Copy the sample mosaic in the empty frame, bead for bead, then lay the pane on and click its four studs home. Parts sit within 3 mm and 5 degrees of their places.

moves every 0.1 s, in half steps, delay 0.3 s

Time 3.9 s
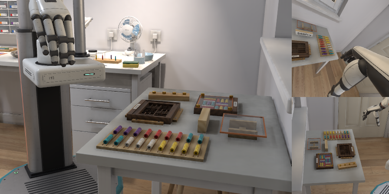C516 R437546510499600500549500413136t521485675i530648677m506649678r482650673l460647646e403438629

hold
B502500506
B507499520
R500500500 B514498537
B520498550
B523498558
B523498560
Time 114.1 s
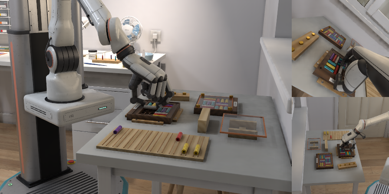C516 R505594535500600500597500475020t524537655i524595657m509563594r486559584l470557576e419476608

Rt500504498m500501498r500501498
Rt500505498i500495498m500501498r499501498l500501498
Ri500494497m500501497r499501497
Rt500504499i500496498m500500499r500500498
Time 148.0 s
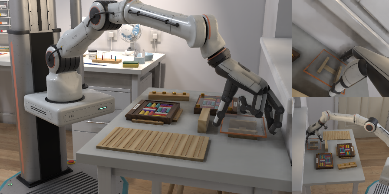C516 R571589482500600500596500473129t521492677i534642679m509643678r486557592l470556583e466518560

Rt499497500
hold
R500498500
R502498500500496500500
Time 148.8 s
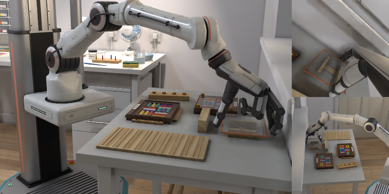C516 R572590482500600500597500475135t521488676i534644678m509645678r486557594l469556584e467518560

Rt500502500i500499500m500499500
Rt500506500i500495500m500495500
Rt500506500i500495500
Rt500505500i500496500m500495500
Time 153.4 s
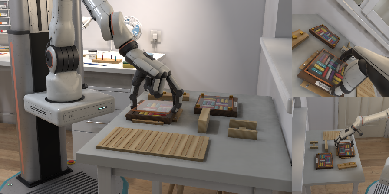C516 R508589525499600497596500472119t521497676i534637678m509638677r486561579l469560572e422476605

R500498502500500500500
hold
hold
Rt501513501i500494501
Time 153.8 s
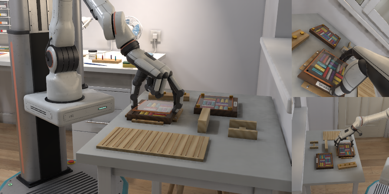C516 R509589526498600496596501472119t520497676i534637678m509638677r486561579l469560572e422476605

R498496500t501506501i500497501m500497501
Rt500499500i500501500m500501500
R498496500m500501500
R498494500t500499500i500502500m500502500
R500492500t500498500i500502500m500502500
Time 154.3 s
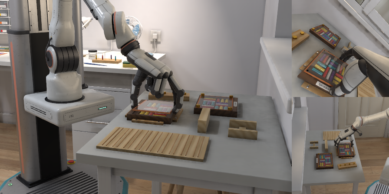C516 R509589526498600496596501472119t520497676i534637678m509638678r486561579l469560572e422476605

R500480500t500496500i500504500m500504500r500500501l500500501
R498468502t501494500i500504500m500505500r500499502l500500504
R498456502m500503500r500497508l501497507
R498454500r500498505l501496508
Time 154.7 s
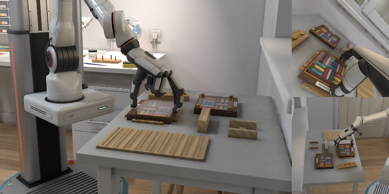C516 R509588526498600496596501472124t520495676i534640678m509640678r486561579l469560572e421476605

R498462500r500498509
R498478500r500499507l500500502
R500490500r500499506l501500502
Rl501500502
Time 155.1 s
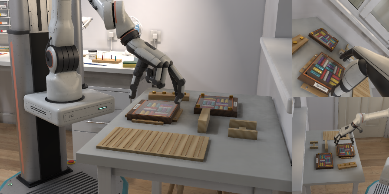C516 R509580526499600496596500472134t521489676i534644678m509644678r486558586l469557579e419476608

Rl501500502
Rr500500501l501500502
R498498500
Ri498501500m499491500
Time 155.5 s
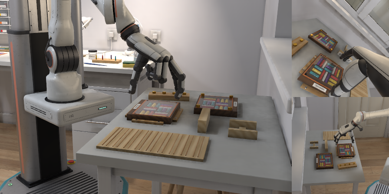C516 R509577526498600496596501472134t521489676i534644678m509644678r486557593l470556583e418476609

Rt500499500i494502500m498465491
Rt500497500i490503499m498432464
Rt500496499i490503498m501432436
Ri494502499m502460446
hold
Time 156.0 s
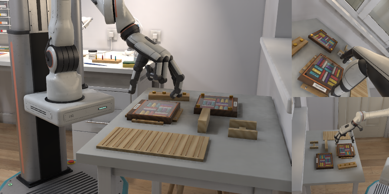C516 R509577526498600496596501472123t521488676i530646678m507618673r486557594l470556584e418476609

Rm500497490
Rm500499493
hold
R498498502t500511501i499494501
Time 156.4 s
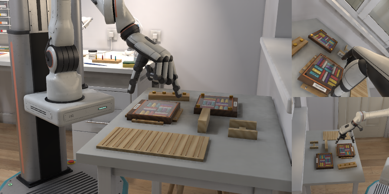C516 R509577526498600496596501472099t521485675i522646677m508563612r486557594l470556584e418476609

R499494506500502500500t500516501i499488501
R502494516500504500500t500516501i500489501
R504496526498508500500t500513500i500492499
R505498532498510502500t500513500i500492499
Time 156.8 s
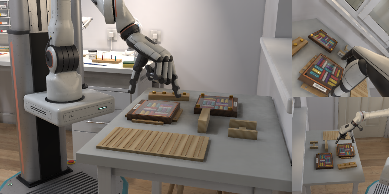C516 R509577526498600496596501472089t521491676i521641679m508562606r486557594l470556585e418476609

R505498534498510502500t500514500i500490499
R505500532498508500500t500513500i500489500
R505500534498508500500t500510496i500487500
R505498534500510500500t500509491i500487494
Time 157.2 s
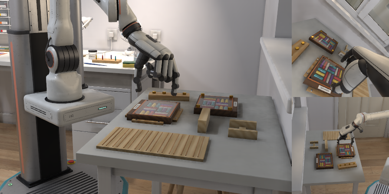C516 R510576532497600496594501466064t521510676i521628678m508562606r486557594l470556585e416475613

R505498534500510500500t501509485i501488488
R503500534498510502500i502488480
R505498534498510502500t501504491i502490485
R505498534498510500500t502507493i502490492
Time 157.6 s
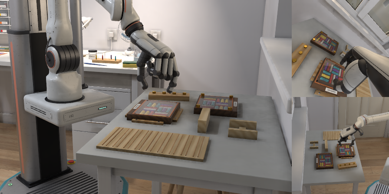C516 R511576539497600495591501459040t521525670i521610674m508562606r486557594l470556585e411475617

R505498532498508500500t502512494i502490498
R505500532500508502500i501494499
R505500532500510502500i500495500
R505500534500510500500t500503500
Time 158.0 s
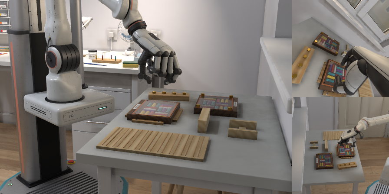C516 R512576546496600493588501452025t524533657i524596657m508562606r486557594l470556585e407476620

R505498534498510500500t500501500
R505500534498510502500t500502500
R505502532500510502500t500499499i500498499
R505502532500510500500t500502499i501495498m500500498r500500497l500500498
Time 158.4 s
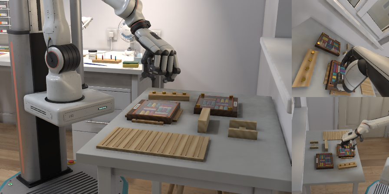C516 R513576554495600493584501446013t524542655i525591657m509562605r486557594l470556585e403476622

R505502532500508500500t500499500i500499499m500501500r500500499l500499500
R505502534500508502500t500503499i500497499m500500499r500500499l500500499
R505504534500510502500t500501501i500502501m500500502r500500501l500500501
R505504532498510500500i500501501m500500501
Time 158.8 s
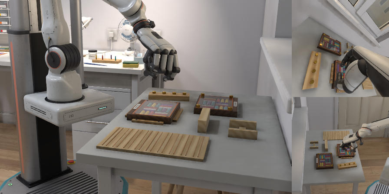C516 R514577561494600493579501439011t524543654i525588656m509561604r486557593l470556583e401476621

R505506532498510500500
R505506532500508502500
R506508531500508502500
R506510529500510502500
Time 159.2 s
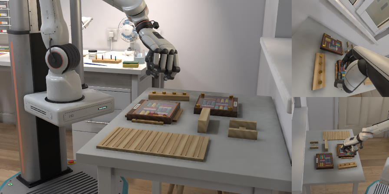C516 R515577568493599492574500433011t524544655i525590657m509561605r486557593l470556584e400477620

R504514530500510502500
R504516528500508502500
R504520526500508500500
R503524522498510500500
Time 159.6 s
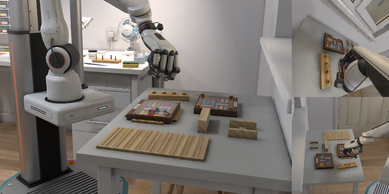C516 R517580575491599492569500428011t524544655i525590657m509562605r486557593l470556584e401476617

R501528518498510502500
R502524512500508502500
R501520504500506500500
R500512500500504500500
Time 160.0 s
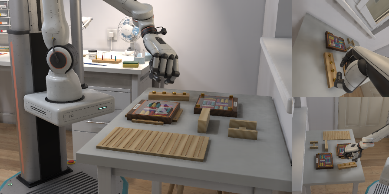C516 R517584580490599491564500423011t524544655i525590657m509562605r486557593l470556584e405476616

R498506500
hold
hold
R506514497t500505500i500495500
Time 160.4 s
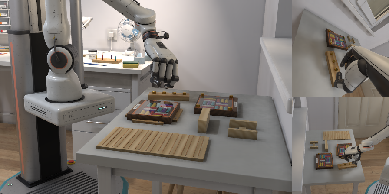C516 R518589581489599491560500420011t524544655i525590657m509562605r486557593l470556584e410475615

R511528494
R509530495i500494500
R504520497t500503500i501494500
Ri501494500
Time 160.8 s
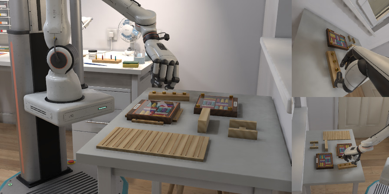C516 R518591581488599492560500420007t524546655i525588657m509562605r486557593l470556584e411475615

R498500500t500503500i501494500
Rt500504500i500498500
Rt500501499i500498499m500500499
Rt500502498i500497498m500500496r500500496l501501497
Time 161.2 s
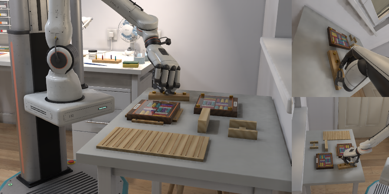C516 R520594581488599492560500420000t524550655i526581657m509562605r486557593l470556584e415475615

Rm500500495l501501496
R498498498t501503498i501496498m500500495r500500496
R498490498m500500495r500500496l500500497
R498472498m500500496r500500496l500501497
R497456492t500503499m500500496r499501496l500501497
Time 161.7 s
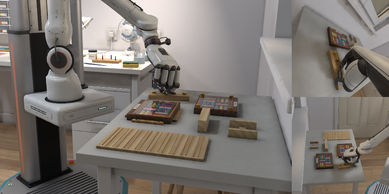C516 R519594581489599492560500420000t524550655i526580657m509562601r486557590l470556581e415475615

R483454464500502500500
R470460434500504500500
R461476413500506500500m500501499r500502498l501500499
R458490407500506500500
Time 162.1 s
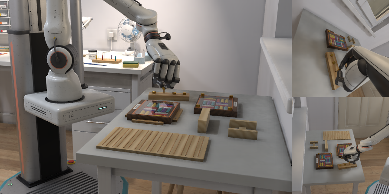C516 R519588579489599491560500420000t525550654i526579656m509562595r486558585l470557577e412475615

R456498405500506500500
R457500407498506500500
R457500407496506501500
R457500407496506501500
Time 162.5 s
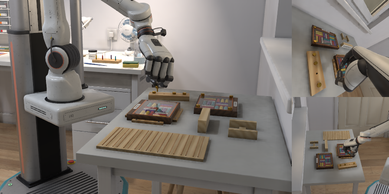C516 R511584560489599493557501418000t524550654i526579656m509563594r486559584l470558576e406476617

R457500407498506500500
R458500407498506500500
R458500405496506501500
R459506411
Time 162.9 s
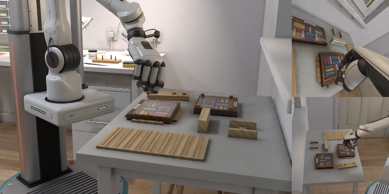C516 R502584540488599494554501416000t524550654i526579656m509563594r486559583l470558576e407476619

R468516434496504501500
R481526462
R492518483
R497506496
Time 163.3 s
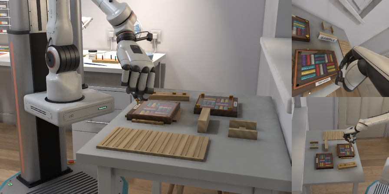C516 R494585520488599495551502414000t524550654i526579656m509563594r486559583l470558576e413475616

hold
hold
R502502500502500502500
R504506501505500503500
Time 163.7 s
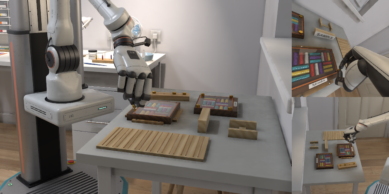C516 R492588517488599494550501413000t524550654i526579656m509563594r486559583l470558576e416475613

R502508500
R500506500
R498504500
R498504500
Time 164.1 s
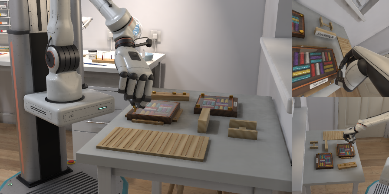C516 R493589517486599495550503413000t524550654i526579656m509563594r486559583l470558576e417475612

hold
R500500500
hold
hold
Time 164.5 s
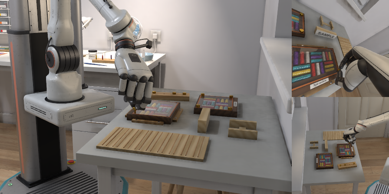C516 R492590517486599495550503413000t524550654i526579656m509563594r486559583l470558576e417475611

R498504500t501504498i500497499
R498508500t501507497i500495498m500500499l500500499
R498510500t502508497i501494497m500501497r499501498l500501498
R498512500i501493497r499501497l500501497
R500514500m500501497r500501497
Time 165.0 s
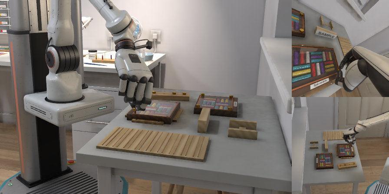C516 R493591517486599495550503413000t525551654i526579656m509563594r486559583l470558576e418475611

R500512500r500501498l500501498
R498516502
R498520502
hold
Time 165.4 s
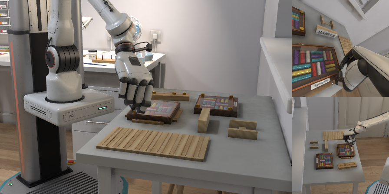C516 R493593517486599495550503413000t525550654i526579656m509564590r486560580l469559573e419475610

hold
R498510502t501506498i501495498m500500499
R498504502t500502499i500498499m500500499
R498500502t500499500i500501500m500500501
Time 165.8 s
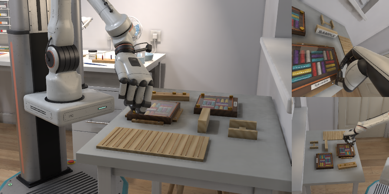C516 R493594517487599495550502413000t524550654i526579656m509564590r486561580l469560572e419475610

R498496502t500498500m500500501
R499480508t500497500i500502500
R503464520t500497500i500503500
R511460547t500494500i499507500m500499502r500499502l500499502
